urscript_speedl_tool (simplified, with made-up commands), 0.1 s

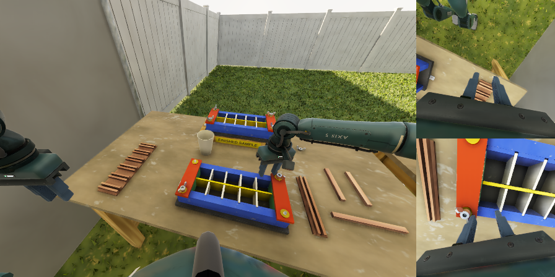R 229 429 341, 0 100 0, -99 0 -16, 42. L -368 320 183, 0 100 -1, -100 0 -2, 30. Base. Head 0 38. Camera 534, 0 62 79, 100 0 0

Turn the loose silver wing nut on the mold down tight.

right: speedl(in_tool([0.016, -0.064, -0.001, -0.04, 0.00, -0.90]), a=5)
right: rq_move(158)
left: speedl(in_tool([0.000, 0.000, 0.000, 0.00, 0.00, 0.00]), a=5)
left: rq_move(185)
set_base([0.000, 0.000, 0.00])
set_head([0.00, 0.00])
